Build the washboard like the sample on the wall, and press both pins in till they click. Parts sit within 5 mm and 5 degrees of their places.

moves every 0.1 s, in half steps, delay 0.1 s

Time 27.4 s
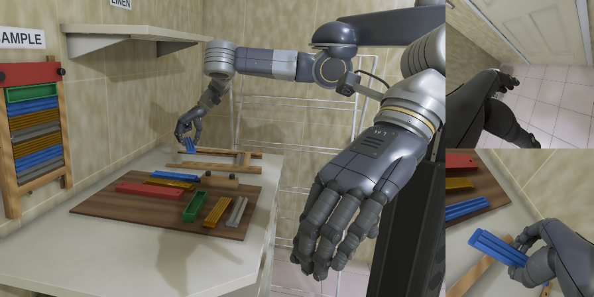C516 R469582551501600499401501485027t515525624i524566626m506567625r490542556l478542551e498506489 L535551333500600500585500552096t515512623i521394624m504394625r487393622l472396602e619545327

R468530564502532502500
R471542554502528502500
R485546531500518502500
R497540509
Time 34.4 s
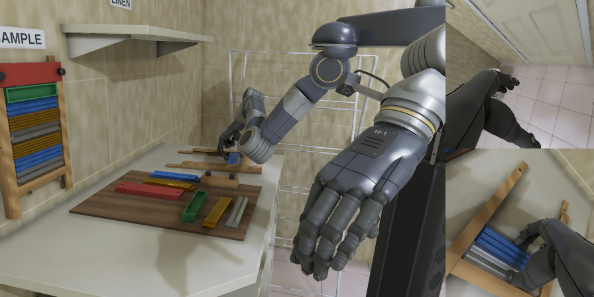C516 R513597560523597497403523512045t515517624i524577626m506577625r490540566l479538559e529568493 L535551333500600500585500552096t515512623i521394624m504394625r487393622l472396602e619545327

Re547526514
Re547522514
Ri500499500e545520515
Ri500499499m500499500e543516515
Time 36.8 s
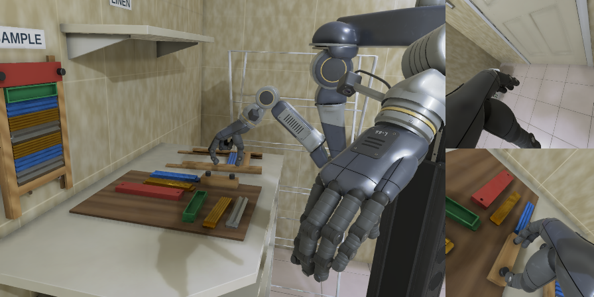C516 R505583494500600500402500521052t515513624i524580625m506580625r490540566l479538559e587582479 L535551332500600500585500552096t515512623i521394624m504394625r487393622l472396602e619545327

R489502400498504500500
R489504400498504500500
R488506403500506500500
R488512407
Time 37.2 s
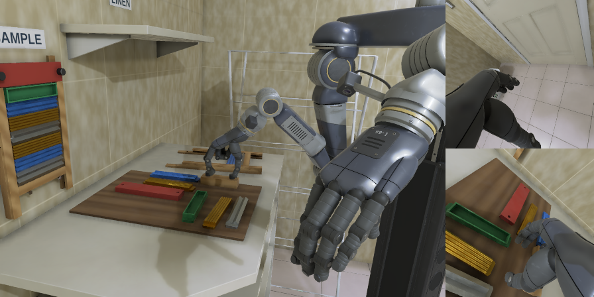C516 R502583471500600500403500525052t515513624i524580625m506580625r490540566l479538559e584583484 L535551333500600500585500552096t515512623i521394624m504394625r487393622l472396602e619545327

R491522412498504500500
R494530428
R497536460
R500532486
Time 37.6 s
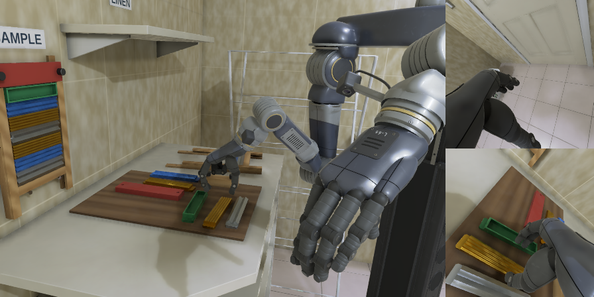C516 R500588452500600500404500528052t515513624i524580625m506580625r490540566l479538559e575583484 L535551332500600500585500552096t515512623i521394624m504394625r487393622l472396602e619545327

R502518498
hold
hold
hold
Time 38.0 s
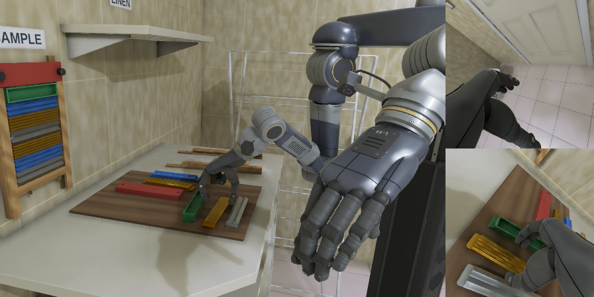C516 R500592450500600499404500528052t515513624i524580625m506580625r490540566l479538559e577583485 L535551332500600500585500552096t515512623i521394624m504394625r487393622l472396602e619545327

hold
R501498504500502500500
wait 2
R498510502t500503500i500498501m500498500
R499520504t500506500i500495501m500495500
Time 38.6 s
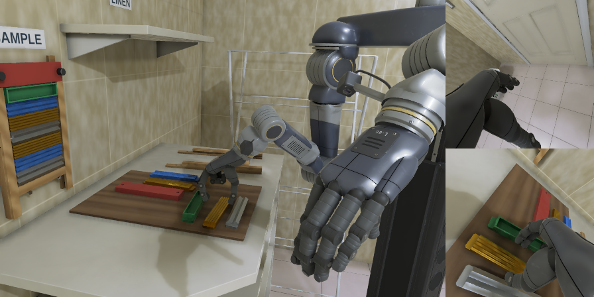C516 R500592450500600499404500529052t515513624i524580625m506580625r490540566l479538559e577583485 L535551332500600500585500552096t515512623i521394624m504394625r487393622l472396602e619545327

R501528504i500495500m500495500
R501530504t500505500i500494500m500495500
R500522502500500500500t500504500i500494500m500495500
R500512502t500504500i500495500m500495500
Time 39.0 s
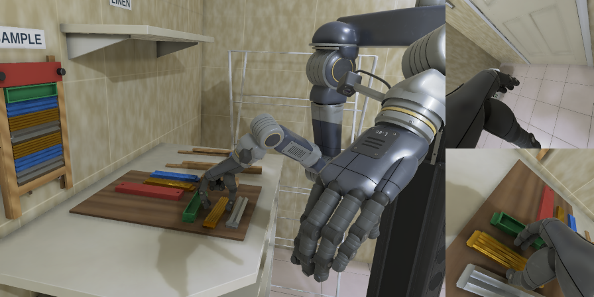C516 R499598450500600499404500529041t515519624i524575625m506575625r490540566l479538559e580583486 L535551332500600500585500552096t515512623i521394624m504394625r487393622l472396602e619545327

R500504502t500504500i500494500m500495500
Rt500504500i500494500m500495500
Rt500504500i500494500m500495500
Rt500499500i500499500m500495500
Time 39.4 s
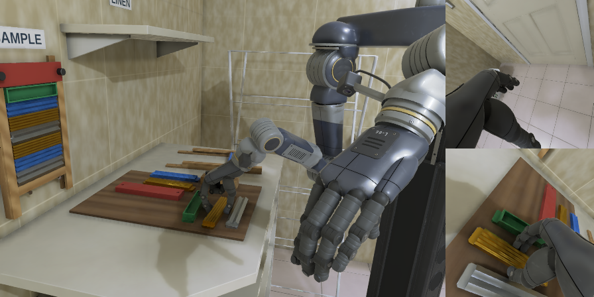C516 R499600450500600500404500529030t515523625i524568626m506569626r490540566l479538559e581583486 L535551332500600500585500552096t515512623i521394624m504394625r487393622l472396602e619545327

Rt500505499i500497499m500498499
Rt501513497i499494498m500497498r500500498l500501499
Rt501519495i499491497m500494497r500500497l501500497
Rt502519495m500493497r500500497l501500497
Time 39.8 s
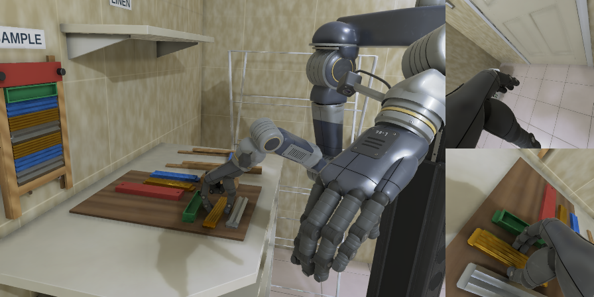C516 R499600450500600500404500529028t515523624i524566626m506567625r490540565l479539559e581583486 L535551332500600500585500552096t515512623i521394624m504394625r487393622l472396602e619545327

R500496502i499490497m499492497r500500497l501501497
R500476502r500500497l501500497
R499454506r500500497l500500498
R493438528500498500500r500500497l500500498
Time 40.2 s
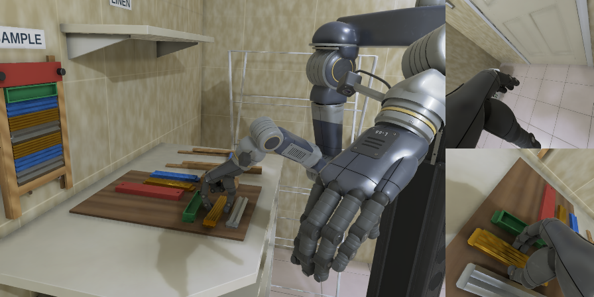C516 R499598450500600500404500529027t515524624i524566625m506567625r490540561l479539555e580583486 L535551332500600500585500552096t515512623i521394624m504394625r487393622l472396602e619545327

R484430551
R476444575500496500500
R471464592r500501498l500501499
R470480600500496500500
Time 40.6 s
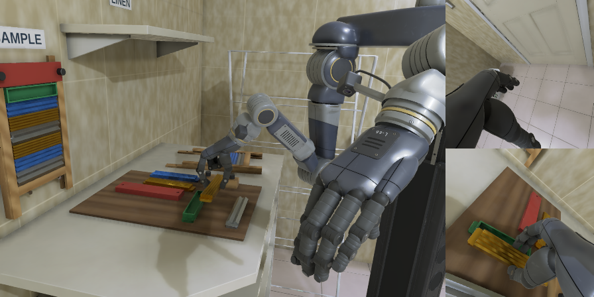C516 R496584461500600500404500527027t515524624i524566625m506567625r490540559l479539553e573584483 L535551332500600500585500552096t515512623i521394624m504394625r487393622l472396602e619545327

R469490603500496500500
R467494603500496500500r500501499l500501499
R467498603500496502500
R467498603502496502500
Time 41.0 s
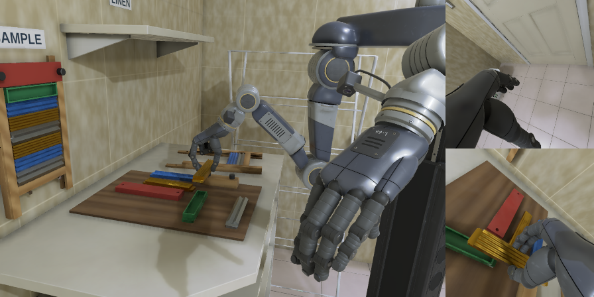C516 R488582483501600499403501524027t515524624i524566625m506567625r490541557l478541552e569583482 L535551333500600500585500552096t515512623i521394624m504394625r487393622l472396602e619545327

R469498603502496500500r499501499l500501499
R469498603500496500500
R469498603500496502500
R469498603502496502500
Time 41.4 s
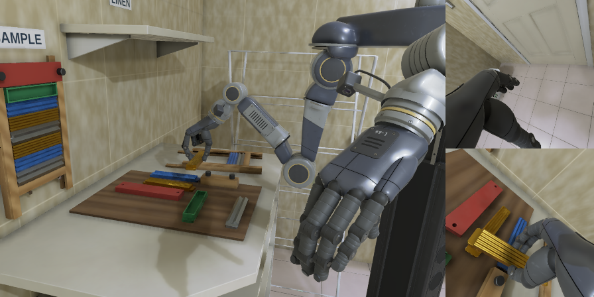C516 R480582506501600499402501521027t515524624i524566625m506567625r490542556l478542551e559582484 L535551333500600500585500552096t515512623i521394624m504394625r487393622l472396602e619545327

R469498603502496500500
R469498603500496500500
R469498603500496502500e452474549
R468500601500496502500
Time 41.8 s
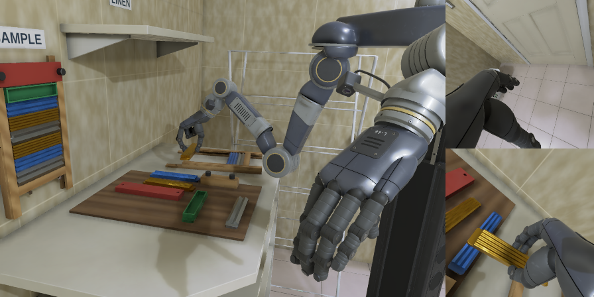C516 R473582529501600499402501517027t515524624i524566625m506567625r490542556l478542551e546578491 L535551333500600500585500552096t515512623i521394624m504394625r487393622l472396602e619545327

R468502601500496502500
R468506599502496502500
R471514592502496500500
R475530581
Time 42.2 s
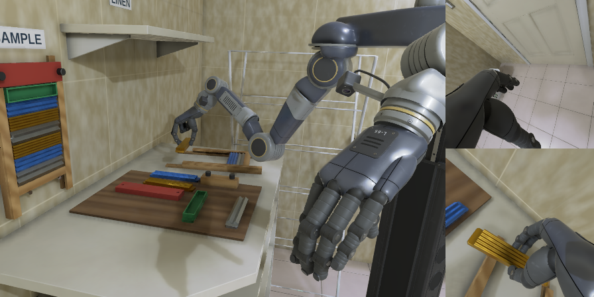C516 R465583552500600499401500514027t515524624i524566625m506567625r490542556l478542550e536570503 L535551333500600500585500552096t515512623i521394624m504394625r487393622l472396602e619545327

R479542568502498502500
R489546540
R498540513
R502524498
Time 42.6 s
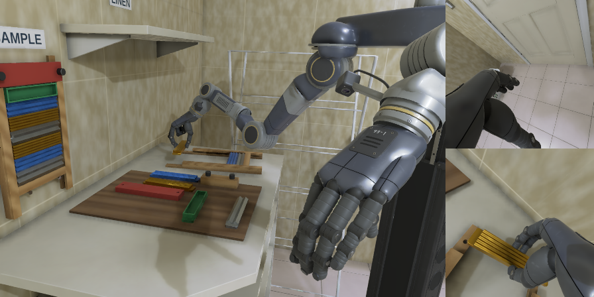C516 R460591567501600499401501512027t515524624i524566625m506567625r490542556l478542550e532564511 L535551333500600500585500552096t515512623i521394624m504394625r487393622l472396602e619545327

hold
hold
hold
hold
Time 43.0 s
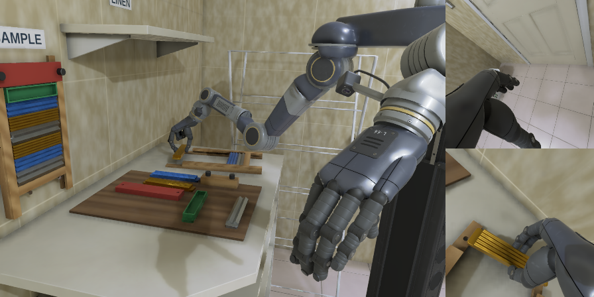C516 R460595567500600500401500512027t515524624i524566625m506567625r490542556l478542550e533565510 L535551333500600500585500552096t515512623i521394624m504394625r487393622l472396602e619545327

hold
hold
R504496497
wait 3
R506508499498502500500
R510516498496504501500
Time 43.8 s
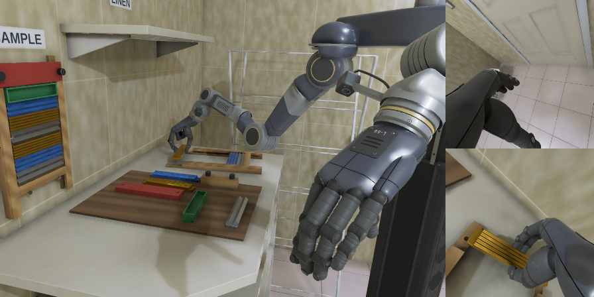C516 R460595567500600500401500512027t515524624i524566625m506567625r490542556l478542550e533565510 L535551333500600500585500552096t515512623i521394624m504394625r487393622l472396602e619545327

R510518498
R508516499
R508512499
R508504501
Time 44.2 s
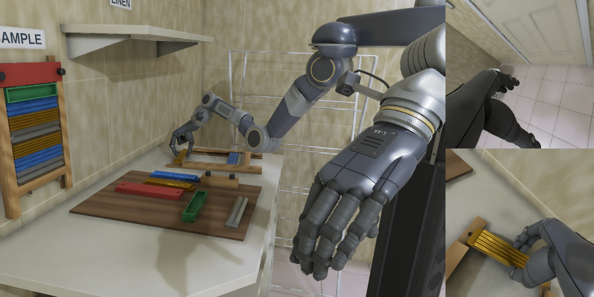C516 R462599566500600498401500514027t515524624i524566625m506567625r490542556l478542550e535567509 L535551333500600500585500552096t515512623i521394624m504394625r487393622l472396602e619545327

R512498500
R520498497
R532498495
R544498495
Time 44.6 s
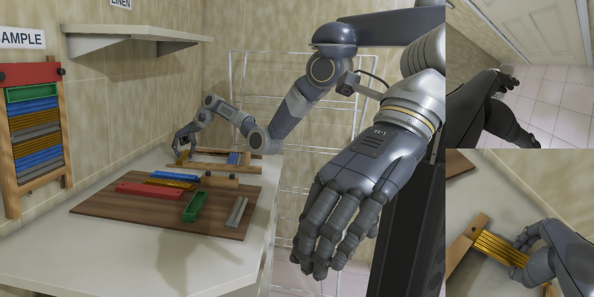C516 R465600566500600498401500513027t515524624i524566625m506567625r490542556l478542550e536568508 L535551333500600500585500552096t515512623i521394624m504394625r487393622l472396602e619545327

R556498495
R564496493
R567498491
R567498491
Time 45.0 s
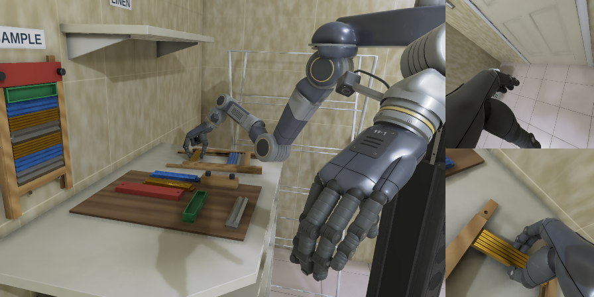C516 R477600564500600499401500514027t515524624i524566625m506566625r490542556l478542550e542573505 L535551333500600500585500552096t515512623i521394624m504394625r487393622l472396602e619545327

R568496493
R566498493
R554498493
R540498495
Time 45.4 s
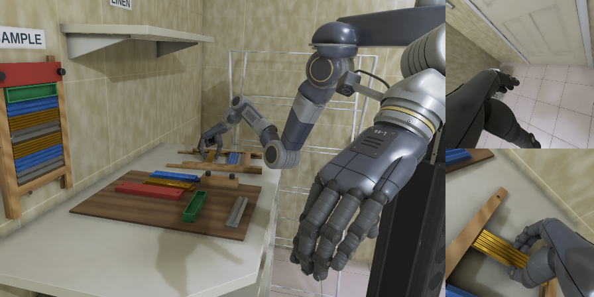C516 R492600563500600499401500514027t515524624i524566625m506566625r490542556l478542550e549577501 L535551333500600500585500552096t515512623i521394624m504394625r487393622l472396602e619545327

R522498496
hold
hold
hold
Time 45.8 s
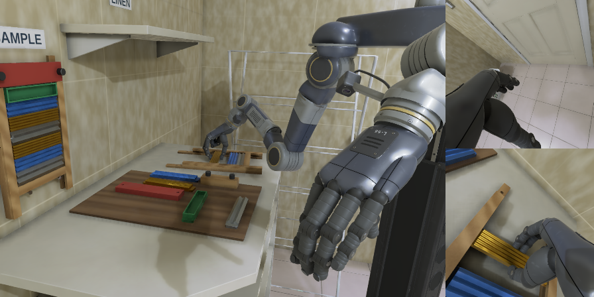C516 R495599562500600499401500514027t515524624i524566625m506566625r490542556l478542550e551578500 L535551333500600500585500552096t515512623i521394624m504394625r487393622l472396602e619545327

hold
R504498499t501509498i499495499m500496499
R506498501t500499500i500499500m500499500
R506498501t500499500i500501500m500502500
R506498499500500498500t500498500i500503500m500503500
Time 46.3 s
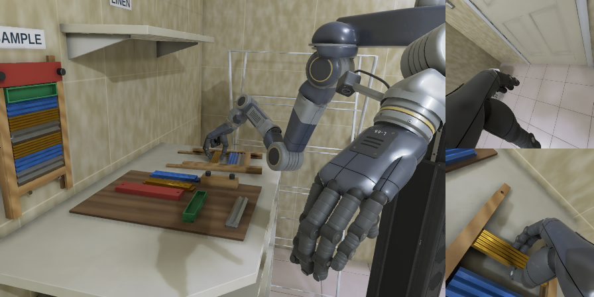C516 R496600562500600498401500513028t515523624i524566626m506567625r490542556l478542550e552578500 L535551333500600500585500552096t515512623i521394624m504394625r487393622l472396602e619545327

R504496499499500492500t500497500i500504500m500504500
R500494500497500484500t500494500i500509500m500507500r500499502l500499501
R498492500498498476500t500496500i500507500m500506500r500498506l501497503
R500492502500498474500r500499505l500499504
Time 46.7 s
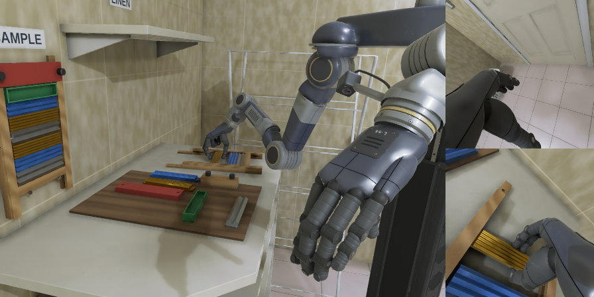C516 R496599562507600497401507513038t515519624i524572626m506572625r490542556l478542551e550577501 L535551333500600500585500552096t515512623i521394624m504394625r487393622l472396602e619545327

R508492501499498480500m500502500l501498504
R520494499498498488500r500500502l501499505
R530496497499500494500i499500500r500500502
R536498496r500500502l500501503
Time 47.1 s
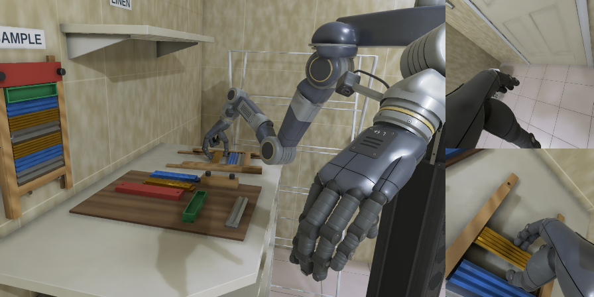C516 R498598562522598496403522512044t515517624i524576626m506576625r490541562l479539556e547575505 L535551333500600500585500552096t515512623i521394624m504394625r487393622l472396602e619545327

R532498497r500500502l500500502
R526500496r500500502
R516500497r500500502
hold
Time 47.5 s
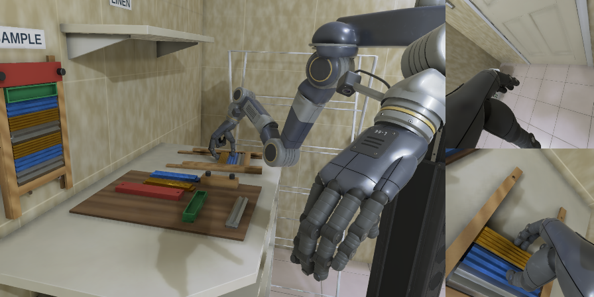C516 R505597561523597496403523512044t515517624i523576626m506577625r490541564l478539559e549576503 L535551333500600500585500552096t515512623i521394624m504394625r487393622l472396602e619545327

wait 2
Rm501499500
R502500502
R503500504
Ri501499499
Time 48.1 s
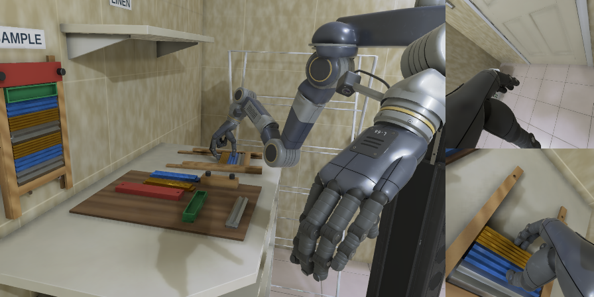C516 R505598561523597496403523512045t515517624i523577626m507577625r490541566l478539560e549576503 L535551333500600500585500552096t515512623i521394624m504394625r487393622l472396602e619545327

hold
hold
R502492500t500496500i500504500m499503500
R500484500500500502500m499504499
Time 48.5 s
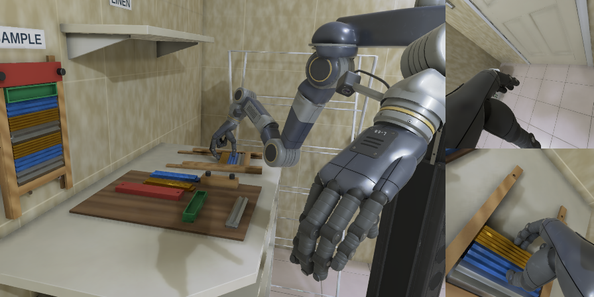C516 R505598561523597496403523512044t515517624i524576625m507577625r490541566l478539560e549576504 L535551333500600500585500552096t515512623i521394624m504394625r487393622l472396602e619545327

R502470498502500510500
R504456489503500520500m500501500
R508450464504500524500
R509450436502502524500
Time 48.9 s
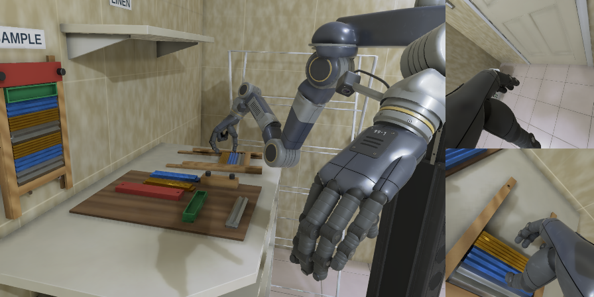C516 R505590560513599498402513512052t515513624i524580625m506580625r490541566l478539560e549576503 L535551333500600500585500552096t515512623i521394624m504394625r487393622l472396602e619545327

R512462415501502518500
R512478405500502510500
R510488401499504506500
R509494399
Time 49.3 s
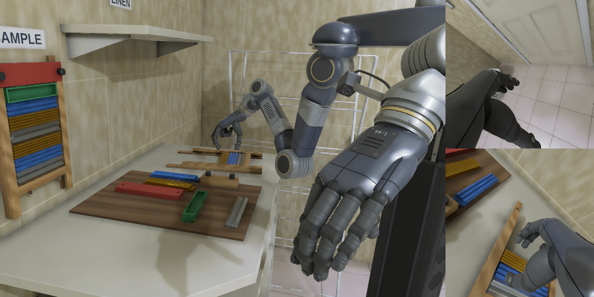C516 R507583540501600500401501514052t515513624i524580625m506580625r490541566l478539560e558581492 L535551333500600500585500552096t515512623i521394624m504394625r487393622l472396602e618545327

R509498399500502500500
R507500399500504500500
R509502399
R509502399498502500500
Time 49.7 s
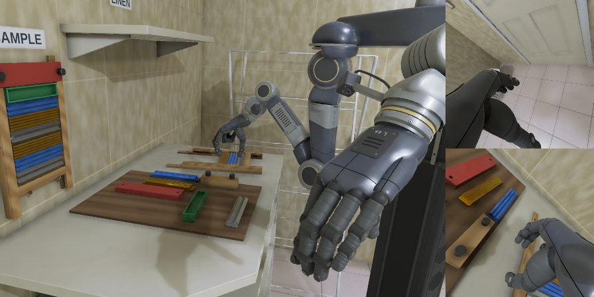C516 R508583517500600500401500517052t515513624i524580625m506580625r490541566l478539560e573584480 L535551333500600500585500552096t515512623i521394624m504394625r487393622l472396602e618545327

R509500399498502500500
R510500401498504500500
R508500401
R507500399500502500500
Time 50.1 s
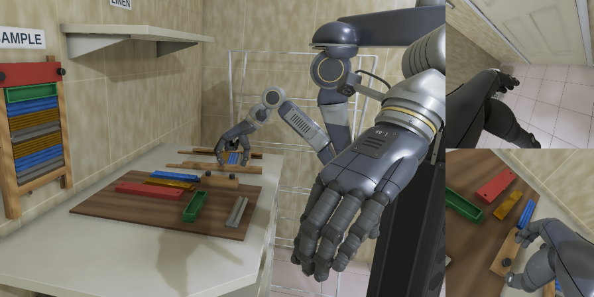C516 R510583494500600500402500519052t515513624i524580625m506580625r490541566l478539560e591581476 L535551332500600500585500552096t515512623i521394624m504394625r487393622l472396602e619545327

R507502399500504500500e524494524
R508502401498504500500
R508506403498504500500
R508510405
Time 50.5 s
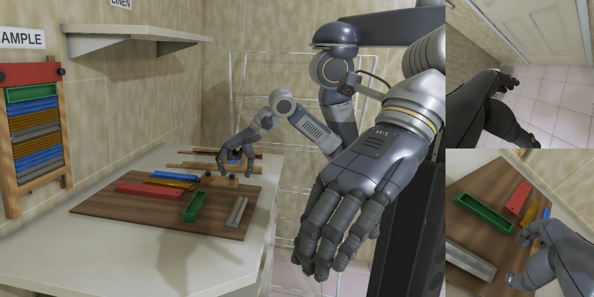C516 R512583471500600500402500522052t515513624i524580625m506580625r490541566l478539560e597580481 L535551332500600500585500552096t515512623i521394624m504394625r487393622l472396602e618545327

R508520413500502498500
R506530426500504498500
R504536453498502500500
R503534481
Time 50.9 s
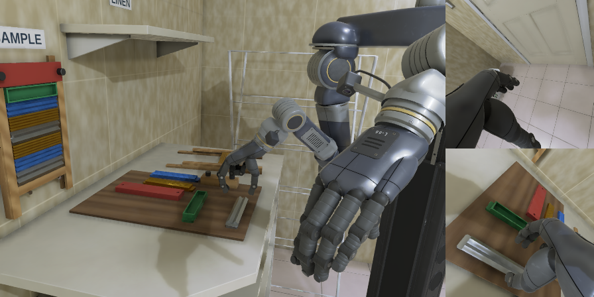C516 R513588453500600500403500524052t515513624i524580625m506580625r490541566l478539560e590582486 L535551332500600500585500552096t515512623i521394624m504394625r487393622l472396602e618545327

R504520497
R502506502
hold
hold
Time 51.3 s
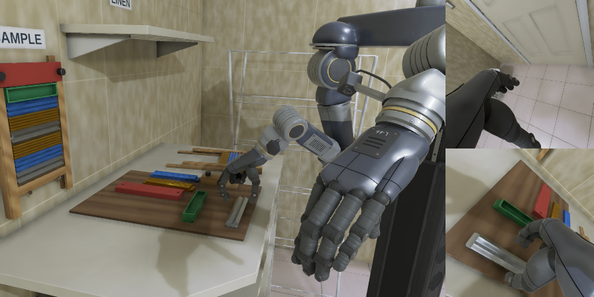C516 R513592452500600499403500524052t515513624i524580625m506580625r490541566l478539560e593581487 L535551333500600500585500552096t515512623i521394624m504394625r487393622l472396602e619545327

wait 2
R501498504
R499500504
R499500504
hold
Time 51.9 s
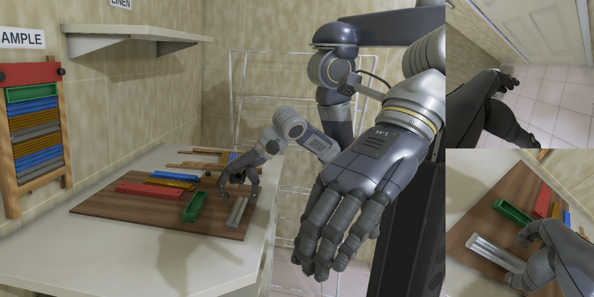C516 R513592452500600499403500523052t515513624i524580625m506580625r490541566l478539560e593581487 L535551332500600500585500552096t515512623i521394624m504394625r487393622l472396602e619545327

hold
R502510502t500505500i499496500m500496500
R502522500i499495500m500495500
R500528500t500505500m500495500
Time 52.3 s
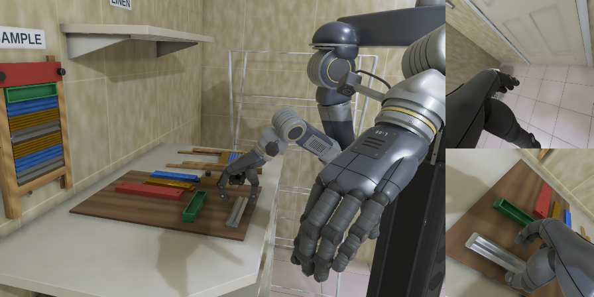C516 R513593452500600499403500523050t515514624i524579625m506579625r490541566l478539560e594580487 L535551332500600500585500552096t515512623i521394624m504394625r487393622l472396602e619545327

R500530502t500504500i500496500m500495500
R502524502502500500500t500504500i500496500m500495500
R500514502t500504500i500496500m500495500
Rt500504500i500496500m500495500
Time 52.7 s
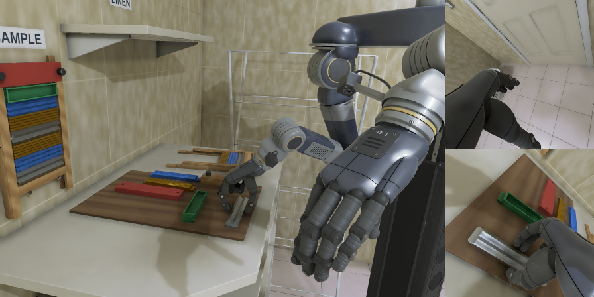C516 R513599452500600500403500524038t515520624i523573625m506572625r490541566l478539560e598579487 L535551332500600500585500552096t515512623i521394624m504394625r487393622l472396602e619545327

Rt500504500i500496500m500495500
Rt500504500i500496500m500495500
Rt500499500i500497501m500501500
R502500502i500496501m500501500
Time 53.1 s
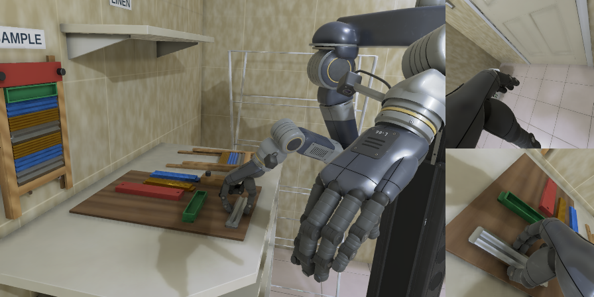C516 R513600452500600500403500524029t515523625i523568625m506567626r490541566l478539560e598579487 L535551332500600500585500552096t515512623i521394624m504394625r487393622l472396602e619545327

Rt500503499i500501500m500498499
Rt501510498i500498498m500494498r500500499l501501499
Rt501517497i499495498m500492498r500500497l501500497
R500496502t501519496i499492498m500491497l501500497
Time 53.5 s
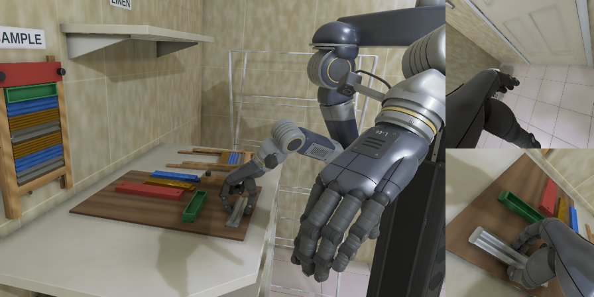C516 R513600452500600500403500524028t515524624i524568625m506567625r490541565l479539559e598579488 L535551332500600500585500552096t515512623i521394624m504394625r487393622l472396602e619545327

R500478502r500500497
R499456506m499490497r500500497l501500497
R492440522i499492498
R483430541500498500500r500500497l500500498
